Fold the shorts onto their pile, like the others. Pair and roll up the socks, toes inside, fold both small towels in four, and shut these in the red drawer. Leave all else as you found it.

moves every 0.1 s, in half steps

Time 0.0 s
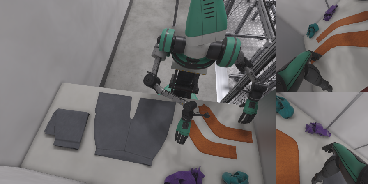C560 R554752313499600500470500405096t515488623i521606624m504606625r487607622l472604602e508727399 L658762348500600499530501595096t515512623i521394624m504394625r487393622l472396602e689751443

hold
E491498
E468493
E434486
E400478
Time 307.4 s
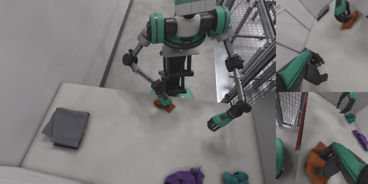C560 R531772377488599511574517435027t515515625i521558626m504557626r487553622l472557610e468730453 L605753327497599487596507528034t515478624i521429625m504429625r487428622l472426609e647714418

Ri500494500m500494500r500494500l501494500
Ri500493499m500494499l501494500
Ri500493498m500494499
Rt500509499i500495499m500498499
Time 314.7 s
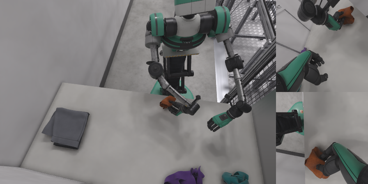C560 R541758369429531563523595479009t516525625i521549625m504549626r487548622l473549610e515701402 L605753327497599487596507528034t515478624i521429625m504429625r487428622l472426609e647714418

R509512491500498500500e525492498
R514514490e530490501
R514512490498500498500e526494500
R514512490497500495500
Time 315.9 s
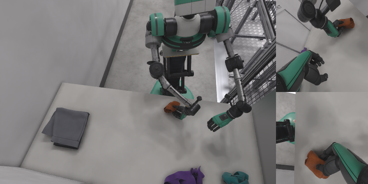C560 R549766362436553556540585466009t516526625i521549625m504550627r487549622l473549610e515701402 L605753327497599487596507528034t515478624i521429625m504429625r487428622l472426609e647714418

R507504493485500481500
R507504495485500481500
R507502495484502483500
R505502497486502486500
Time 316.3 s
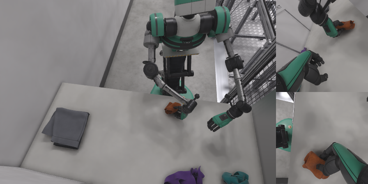C560 R550767360444566549550575457009t516526625i522550626m504550627r487549623l473549610e506702403 L605753327497599487596507528034t515478624i521429625m504429625r487428622l472426609e647714418

R502502498490500488500
R500500500493500493500
R500500500497500495500
hold
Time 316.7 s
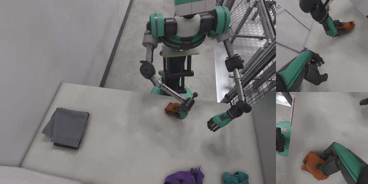C560 R551768360448572546554569452009t516527625i522550626m504550627r487549623l473549610e502703404 L605753327497599487596507528034t515478624i521429625m504429625r487428622l472426609e647714418

hold
hold
R500498502497500495500
R500498502493500491500
R495498503490502488500
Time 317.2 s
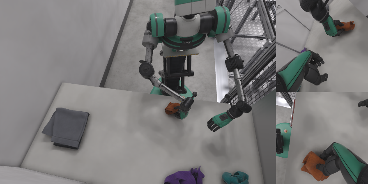C560 R551768360450575544556567451009t516527625i522550626m504551627r487549623l473549610e499703405 L605753327497599487596507528034t515478624i521429625m504429625r487428622l472426609e647714418

R495498503486502484500
R495498503485500481500
R495500503483500481500e449500518
R495500505483502481500
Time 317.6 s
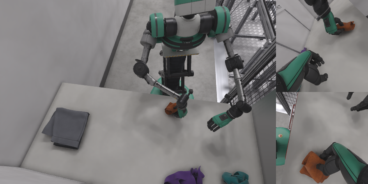C560 R551768360460584535563554444009t516527625i522551626m504551628r487549623l473549610e490704408 L605753327497599487596507528034t515478624i521429625m504429625r487428622l472426609e647714418

R495500505485502481500
R495500505485500481500t504543481
R493500505485500481500
R493500503486500484500
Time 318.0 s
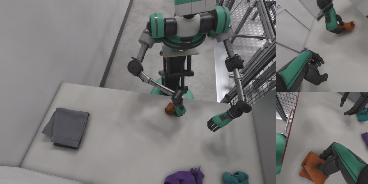C560 R550769361471592525569538439008t516528625i522551626m504551628r487549623l473549610e480705413 L605753327497599487596507527034t515478624i521429625m504429625r487428622l472426609e647714418

R495502503488500486500
R497502504492500489500
R497502504493500491500
hold
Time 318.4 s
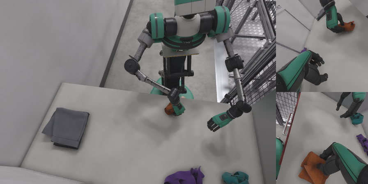C560 R550769361479596519572528437008t516528625i522551626m504552628r487550623l473549610e475706417 L605753327497599487596507528034t515478624i521429625m504429625r487428622l472426609e647714418

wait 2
Rt504541481
Rt503532488i498485493m500492494r500504500l498505501
Rt500509497i499506499m500510498r500514501l497518502
Rt499490500i500523500m500520499r500523500l499526501
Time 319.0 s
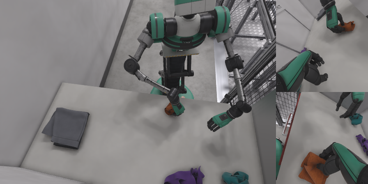C560 R550769361479596519572528437011t516529624i524554627m503556628r487556624l471555611e475706417 L605753327497599487596507528034t515478624i521429625m504429625r487428622l472426609e647714418

R500498500t499485500i498522499m501520498r501523498l501524499
Rt500483500i498521497m501516497l502514498
R500496500t500487499i498510498m501509498l502507498
R500494502i499503500m500504500
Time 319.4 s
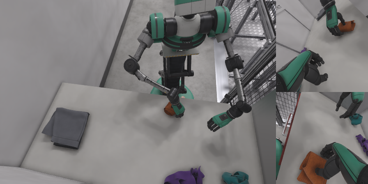C560 R550769361479596519572528437051t515513624i521580624m504578625r488578622l472579610e475706417 L605753327497599487596507528034t515478624i521429625m504429625r487428622l472426609e647714418

R500492500t500499500
R500492500t500504501l500501500
R500490500i500499500
R500488498
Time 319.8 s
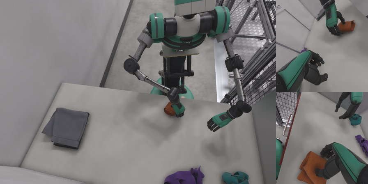C560 R550767361480596518572528437050t515514624i521579625m504579625r488579622l473581609e475705417 L605753327497599487596507528034t515478624i521429625m504429625r487428622l472426609e647714418

R503482496498500500500t500502500
R505478497496500497500t500501500
R505470497495500495500
R505464497495500493500
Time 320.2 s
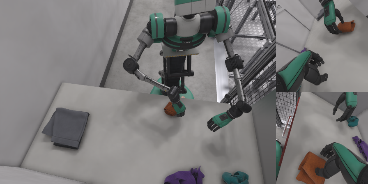C560 R551763360481597516573525436049t515515624i521579625m504579625r488579622l473581609e474704417 L605753327497599487596507528034t515478624i521429625m504429625r487428622l472426609e647714418

R505460497493500491500
R505458497491500491500
R502462498490500488500
R500464500490500488500
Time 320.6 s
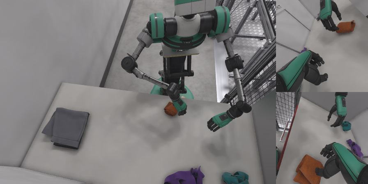C560 R552754359488599510574516435048t515515624i521579625m504579625r488579622l473581609e471702418 L605753327497599487596507528034t515478624i521429625m504429625r487428622l472426609e647714418

R497474504493500491500
R500480502495500493500
R500490500497500495500
hold
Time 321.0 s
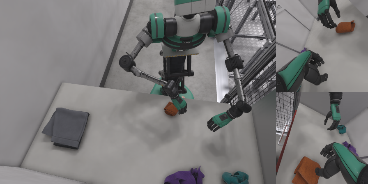C560 R552750359493600506575509434048t515515624i521579625m504579625r488579622l473581609e468702420 L605753327497599487596507528034t515478624i521429625m504429625r487428622l472426609e647714418

hold
hold
B502502496
B506506484
R500500500 B513512468
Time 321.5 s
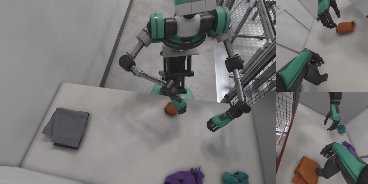C560 R550750359494600506574508433048t515515624i521579625m504579625r488579622l473581609e468702421 L603753326497599486596506526034t515478624i521429625m504429625r487428622l472426609e647714416

B520518453
B526523441
B530525432
B531526429
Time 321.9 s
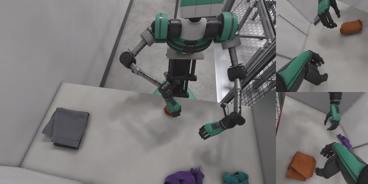C560 R540750353494600507562509422048t515515624i521579625m504579625r488579622l473581609e468702429 L587753312495599487599507510034t515478624i521429625m504429625r487428622l472426609e645714394

B529525431
B526523438
B521519450
B515513465
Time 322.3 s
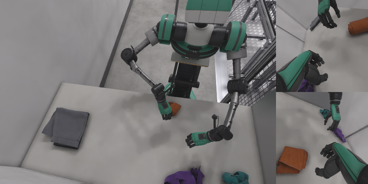C560 R528751349496600508547509412048t515515624i521579625m504579625r488579622l473581609e471702437 L566753301493599489599507492034t515478624i521429625m504429625r487428622l472426609e638714372

B507506483
hold
hold
hold
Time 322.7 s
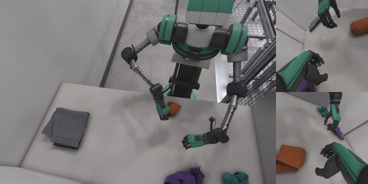C560 R525750350496600508544509411048t515515624i521579625m504579625r488579622l473581609e471702438 L562753300492599489599506489034t515478624i521429625m504429625r487428622l472426609e636714368

hold
hold
hold
hold
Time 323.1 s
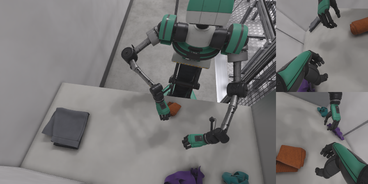C560 R526750349496600508545509411048t515515624i521579625m504579625r488579622l473581609e471702438 L563753299492599489599507489034t515478624i521429625m504429625r487428622l472426609e636714368

hold
L505496497500494500500t500504500i500496500m500496500r500496500l501496500
L514496489502486501500t500508500i500492500m500492500r500492500l501492500
L523494482502478501500l500493500
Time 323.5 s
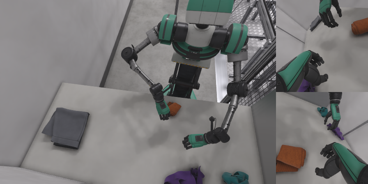C560 R526750350496600508545509411048t515515624i521579625m504579625r488579622l473581609e471702438 L564753299492599489600507494041t515481624i521425626m504425625r487424622l473422609e637714368

L528490479503472503500
L531488476503470503500
L531490476503468503500
L529490475503468503500
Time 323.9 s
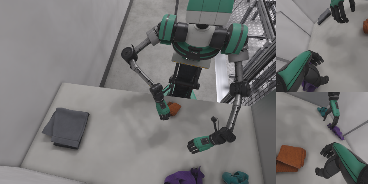C560 R526750349496600508545509411048t515515624i521579625m504579625r488579622l473581609e471702438 L570751294492599490598509515050t515485624i521421625m504421625r487420622l472419609e642715369

L531490474505468503500
L531490476504470501500
L529490477502470501500
L529490477502468501500
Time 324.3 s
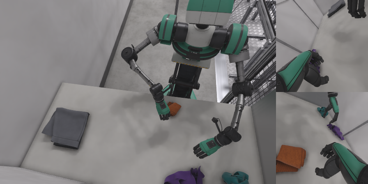C560 R526750349496600508545509411048t515515624i521579625m504579625r488579622l473581609e471702438 L576749289493599491592510537050t515485624i521421625m504421625r487420622l472419609e646716370

L529490477503468503500
L531490476503470503500
L531490476503470503500
L528490477502472501500
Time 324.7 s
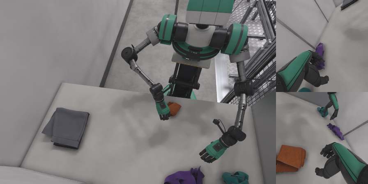C560 R526750349496600508545509411048t515515624i521579625m504579625r488579622l473581609e471702438 L582747284492599492583511554050t515485624i521421625m504421625r487420622l472419609e649716371

L524492480502476501500
L517494486502482501500
L512496491502486500500
L507498496
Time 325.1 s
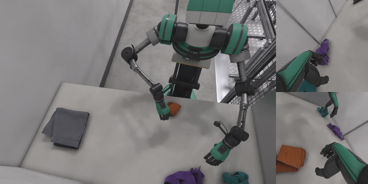C560 R526750349496600508545509411048t515515624i521579625m504579625r488579622l473581609e471702438 L586746281492599493573510568050t515485624i521421625m504421625r487420622l472419609e650716371

L502498500500498500500
L500500500
hold
L502498500
L515498494498494500500
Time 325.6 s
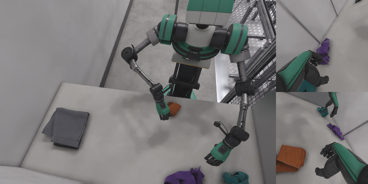C560 R526750349496600508545509411048t515515624i521579625m504579625r488579622l473581609e471702438 L587745280492599493572510569050t515485624i521421625m504421625r487420622l472419609e650715371

L530500487498486500500
L546500479498478500500
L559498472497472503500
L568500468497470503500
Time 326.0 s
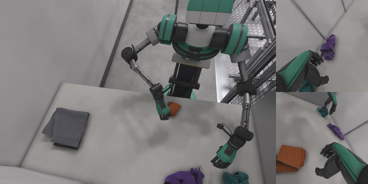C560 R526750349496600508545509411048t515515624i521579625m504579625r488579622l473581609e471702438 L594745277493599491564512576050t515485624i521421625m504421625r487420622l472419609e654716372

L568502468496470501500
L569500469496468501500
L567498470494468501500
L561498471496472501500
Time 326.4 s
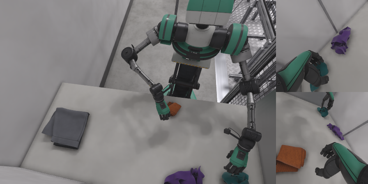C560 R526750349496600508545509411048t515515624i521579625m504579625r488579622l473581609e471702438 L610745269493599486542515589050t515485624i521421625m504421625r487420622l472419609e658716373

L554500475496476501500
L539498481496482501500
L528500487498486500500
hold
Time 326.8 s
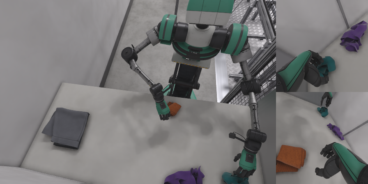C560 R526750349496600508545509411048t515515624i521579625m504579625r488579622l473581609e471702438 L619745265495598483529517594050t515485624i521421625m504421625r487420622l472419609e659716373

L504500499
hold
hold
L498506499498500500500t500502500i500498500m500498500r500498500l500498500
L495514495494502501500t500505500i500495500m500495500r500495500l501496500
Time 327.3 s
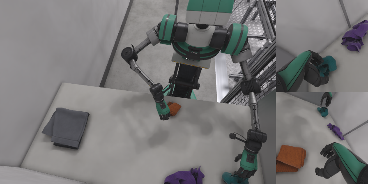C560 R526750349496600508545509411048t515515624i521579625m504579625r488579622l473581609e471702438 L619746264495598483528518594050t515486624i521420625m504420625r487420622l472418609e659716373

L492526492492502502500
L491534490490504502500l500497500
L491538488488504503500
L493538487488504503500
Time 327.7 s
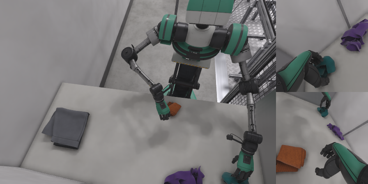C560 R526750349496600508545509411048t515515624i521579625m504579625r488579622l473581609e471702438 L617752262493597477530525592059t515490624i521416625m504416625r487416622l472413609e657718374

L492536485490502502500
L491536486491502504500
L492536485491502504500
L495536487490502502500
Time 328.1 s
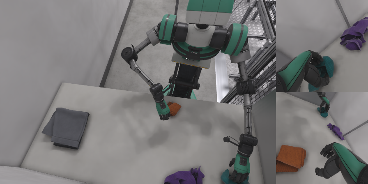C560 R526750349496600508545509411048t515515624i521579625m504579625r488579622l473581609e471702438 L615760258490595470531531590059t515490624i521416625m504416625r487416622l472413609e654720375

L495532489
L496530493
L497522497
L498516499
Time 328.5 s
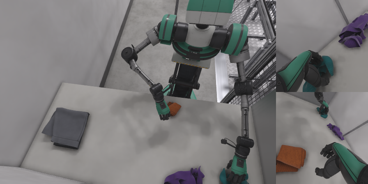C560 R526750349496600508545509411048t515515624i521579625m504579625r488579622l473581609e471702438 L614766257489594468531534589059t515490624i521416625m504416625r487415622l472413609e651720374

L500508500
hold
hold
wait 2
L500490502498502500500t500497500i500502500m500502500r500502500l500502500
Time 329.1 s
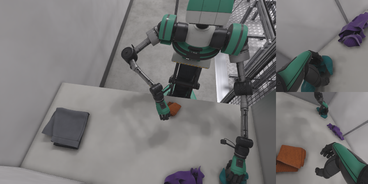C560 R526750349496600508545509411048t515515624i521579625m504579625r488579622l473581609e471702438 L614767256489594468531534589059t515490624i521416625m504416625r487415622l472413609e650720374

L501480506498506499500t500494500i500505500m500505500r500505500l500505500
L500468510495508495500
L501462512492512494500t500495500i500505500m500505500r500505500l500504500
L499464513488518491500i500502500m500501500r500506500l500505500
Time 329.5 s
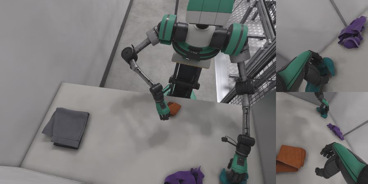C560 R526750349496600508545509411048t515515624i521579625m504579625r488579622l473581609e471702438 L614762258490593465537536586049t515485624i521421625m504421625r487421622l472419609e655721375

L499474515485522489500t501485498i500508499m500504499l500505500
L497482515485524487500t500499500i500502500m500501500r500502500l500502500
L497486513484526485500t501488498i500508499m500505500r500504500l500505500
L498488511484526485500t499507501i500498501m500500501r500498500l500498500
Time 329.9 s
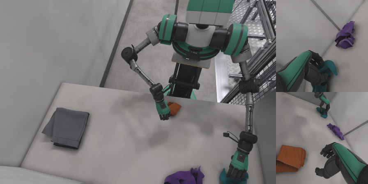C560 R526750349496600508545509411048t515515624i521579625m504579625r488579622l473581609e471702438 L614757261492589456554541573037t515477624i521426625m504424625r487425622l472423609e661720378

L499492513485526487500i500497500
L499494513485524487500e528488504
L499498513485524487500t500503500
L498500511483526488500
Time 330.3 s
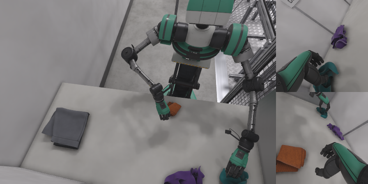C560 R526750349496600508545509411048t515515624i521579625m504579625r488579622l473581609e471702438 L614756263493584447570542558044t514483624i521424625m504424626r487423622l472421609e666718379

L498502511483526488500
L498502511484526485500
L498502511484526485500
L498502511484526485500
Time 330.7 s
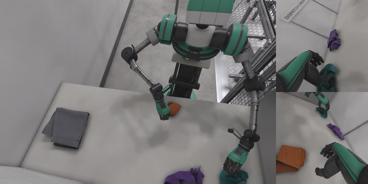C560 R526750349496600508545509411048t515515624i521579625m504579625r488579622l473581609e471702438 L613756264490578439583540538044t515483624i521424625m504424626r487423622l472421609e668719380

L498504509485524487500
L497508507485522487500
L497508507487520489500
L499506504490516492500
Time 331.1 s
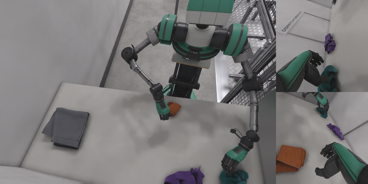C560 R526750349496600508545509411048t515515624i521579625m504579625r488579622l473581609e471702438 L613757266487572432591536520044t515483624i521424625m504424626r487423622l472421609e667721381

L499504504493510496500
L500502502497506497500
hold
hold
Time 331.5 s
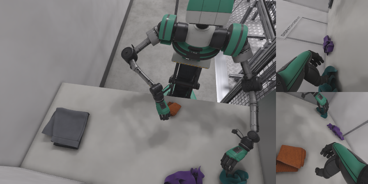C560 R526750349496600508545509411048t515515624i521579625m504579625r488579622l473581609e471702438 L613757266485571431593534514044t515483624i521424625m504424626r487423622l472421609e666721381

hold
L498500500503500495500t500499500i500501500m500501500r500501500l500501500
L498500499506500488500
L497500497510498481500
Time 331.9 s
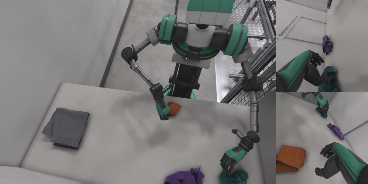C560 R526750349496600508545509411048t515515624i521579625m504579625r488579622l473581609e471702438 L613758266488572432594530515043t515482624i521424625m504424626r487424622l472422609e666720380

L497506495515498476500
L494510491517500476500
L493514489517500476500
L491518490514498474500
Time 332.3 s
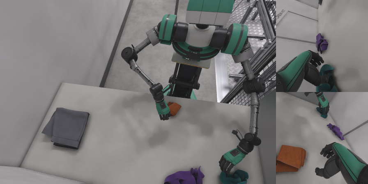C560 R526750349496600508545509411048t515515624i521579625m504579625r488579622l473581609e471702438 L612760265501580440598512518042t515482624i521424625m504425626r487424622l472422609e663714374

L493520487514498474500
L493522487510500481500
L493522487506500490500
L495524489
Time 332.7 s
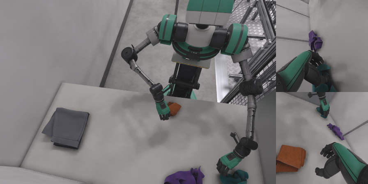C560 R526750349496600508545509411048t515515624i521579625m504579625r488579622l473581609e471702438 L611765263512583446598497519042t515482624i521424625m504425626r487424622l472422609e654710368

L495520489
L496516493
L497510495
L499504496
